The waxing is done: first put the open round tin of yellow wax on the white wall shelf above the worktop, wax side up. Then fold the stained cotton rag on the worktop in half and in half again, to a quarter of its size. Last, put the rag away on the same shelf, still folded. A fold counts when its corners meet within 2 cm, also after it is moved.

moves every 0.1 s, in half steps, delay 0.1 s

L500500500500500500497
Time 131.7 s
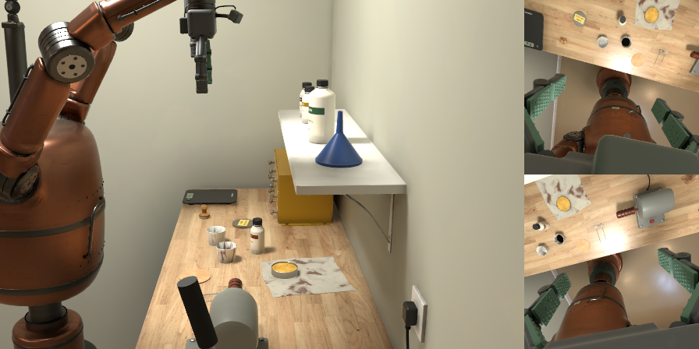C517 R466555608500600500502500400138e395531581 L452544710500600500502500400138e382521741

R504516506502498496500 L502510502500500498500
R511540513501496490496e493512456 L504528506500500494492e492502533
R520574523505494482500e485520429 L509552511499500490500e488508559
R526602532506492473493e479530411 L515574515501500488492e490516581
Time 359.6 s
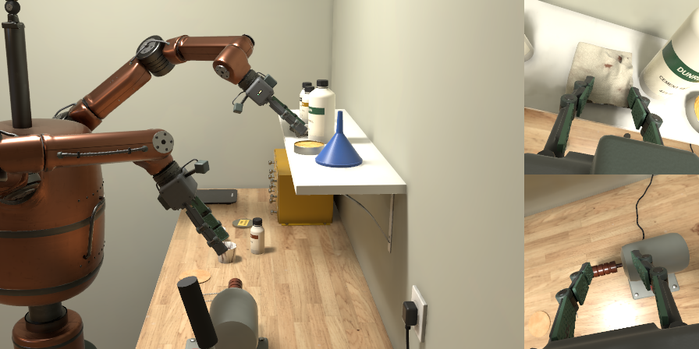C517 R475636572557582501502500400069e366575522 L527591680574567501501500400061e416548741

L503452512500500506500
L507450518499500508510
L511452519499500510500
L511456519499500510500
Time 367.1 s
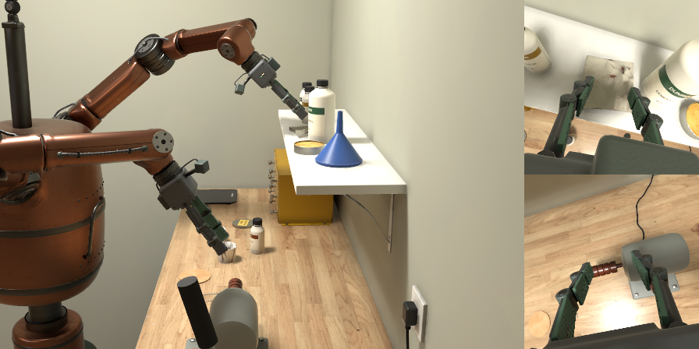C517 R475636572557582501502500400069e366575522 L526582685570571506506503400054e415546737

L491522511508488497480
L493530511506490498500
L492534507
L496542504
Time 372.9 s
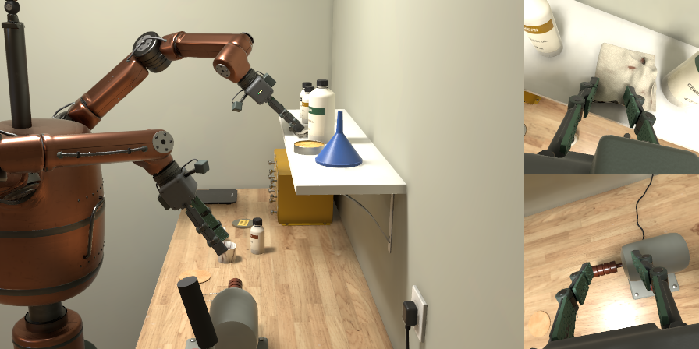C517 R475636572557582501502500400069e366575522 L524593689571569511514502401040e413545740

L502504498502500500497
hold
hold
L500502500
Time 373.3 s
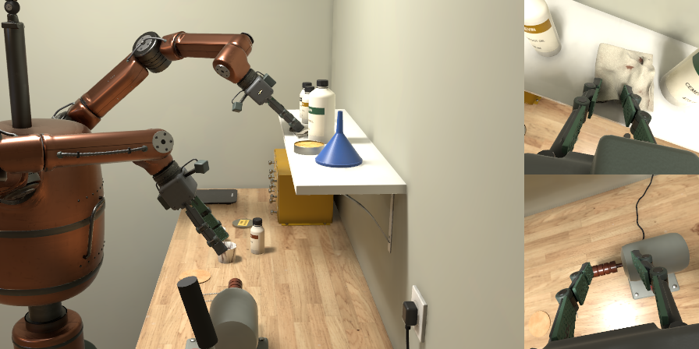C517 R475636572557582501502500400069e366575522 L524593688571569512514503401037e413545739

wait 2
L500502504502500502511
L501502508504500502521
L499502512508500501500
L499500514510500501525
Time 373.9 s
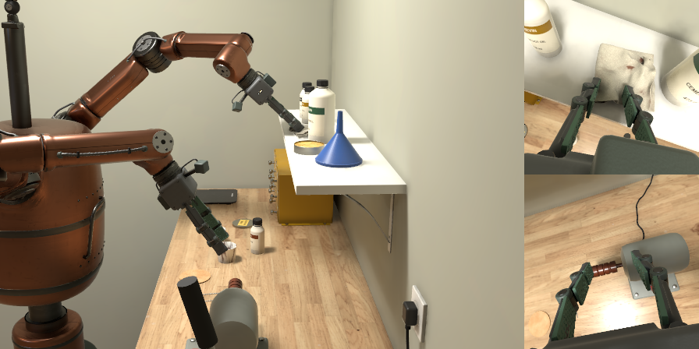C517 R475636572557582501502500400069e366575522 L524593689571569513514504401048e413545739

L501498512516500503500
L501496508520500505500
L502492500531500506500
L502490496536500505500
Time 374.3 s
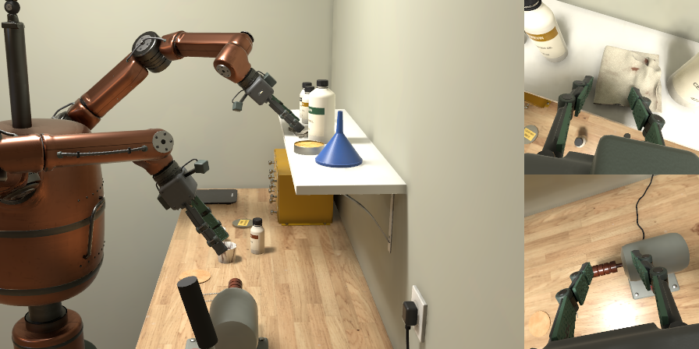C517 R475636572557582501502500400069e366575522 L524592690570569519513514402066e414544736

L502492494530500504500
hold
hold
hold
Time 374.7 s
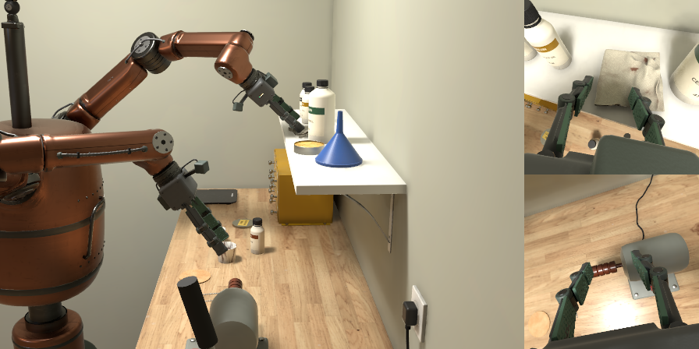C517 R475636572557582501502500400069e366575522 L524591689569567528513527404066e414545729

hold
hold
hold
L500488502
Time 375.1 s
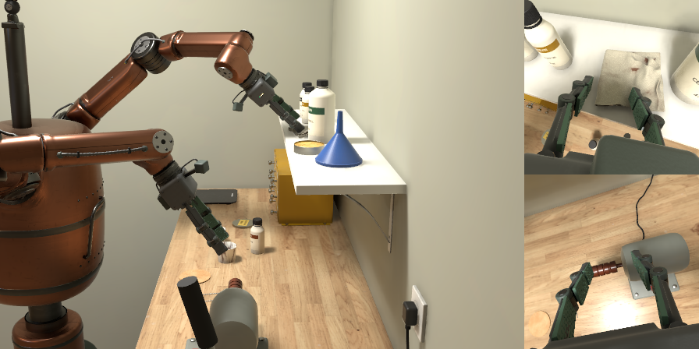C517 R475636572557582501502500400069e366575522 L524591689569567528513527405066e414545729

L500474502
L502464498498500500500
L501460492492500501500
L501462486480498499500
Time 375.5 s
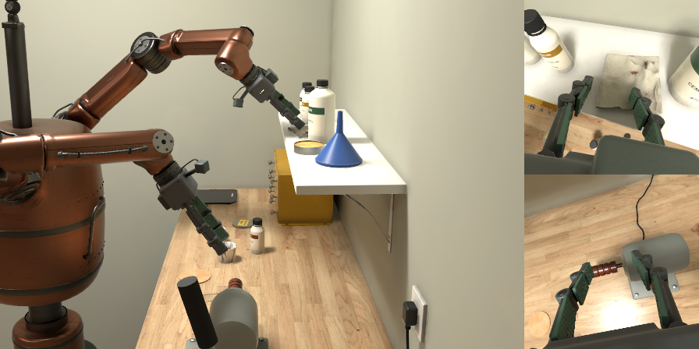C517 R475636572557582501502500400069e366575522 L525586689569567527513526404066e414544728

L503468482468498498500
L506470479460498499500
L506476477460500499500
L505480482470500500500
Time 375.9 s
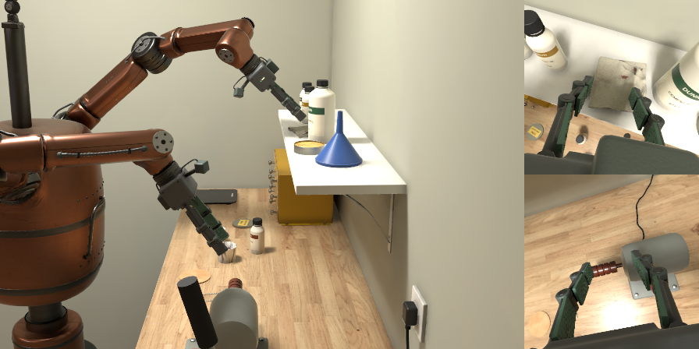C517 R475636572557582501502500400069e366575522 L526581686568571515514507401066e414545732

hold
hold
hold
hold
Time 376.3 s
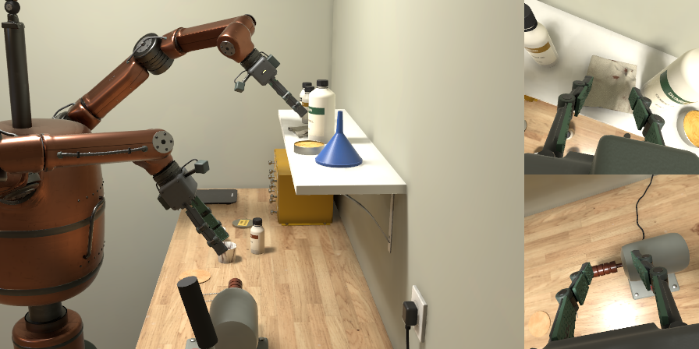C517 R475636572557582501502500400069e366575522 L526580684568572510514500401066e415546733

hold
L472492504502500496503
L444484506501500492505
L412472509501500488500e432438555
L395464512501500486500e420434560
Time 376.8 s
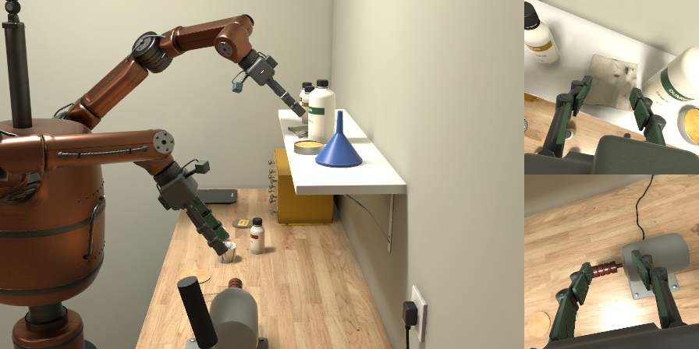C517 R475636572557582501502500400069e366575522 L521579685570570510514500401071e410541738

L387464514501500486500e414436557
L389466512503500488504
L403472511503500490500
L421476510501500492500
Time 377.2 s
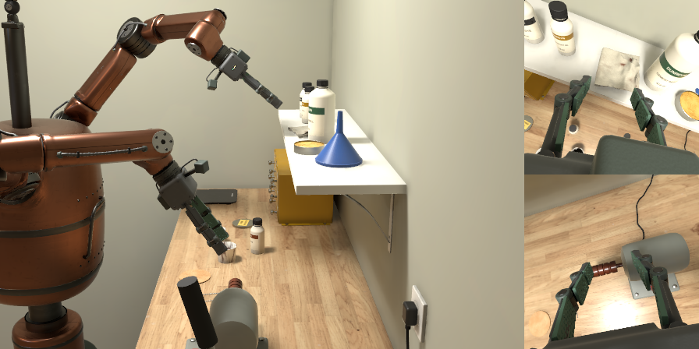C517 R475636572557582501502500400069e366575522 L506574686576564510514500401074e399533746

L448484506
L474492504
hold
hold
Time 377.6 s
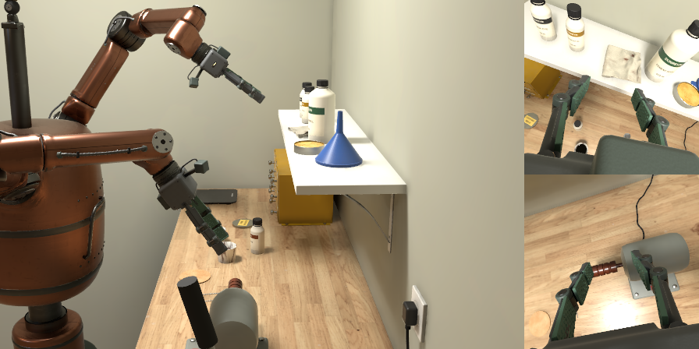C517 R475636572557582501502500400069e366575522 L495571688578561510514500401075e391529751

hold
hold
hold
hold
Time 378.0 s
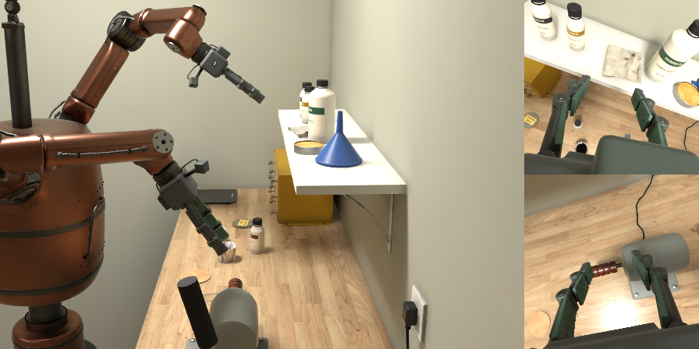C517 R475636572557582501502500400069e366575522 L495571688578562511514500401075e392529750

hold
hold
hold
hold
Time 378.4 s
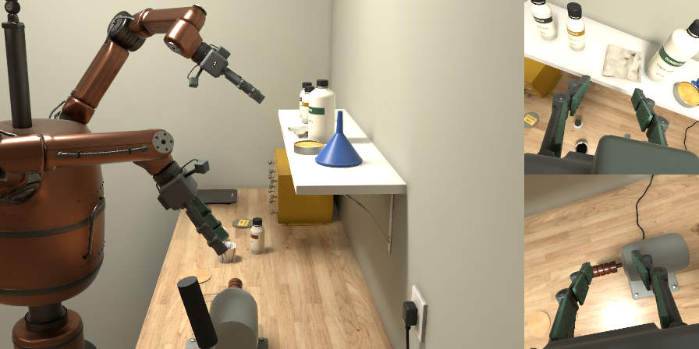C517 R475636572557582501502500400069e366575522 L495571688578562511514500401075e392529750

hold
hold
hold
hold
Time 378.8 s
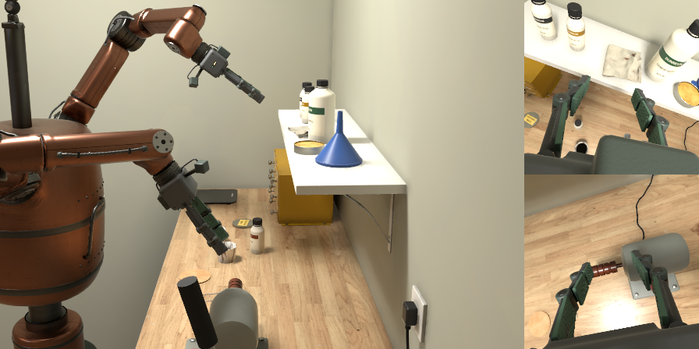C517 R475636572557582501502500400069e366575522 L495571688578562511514500401075e392529750

done
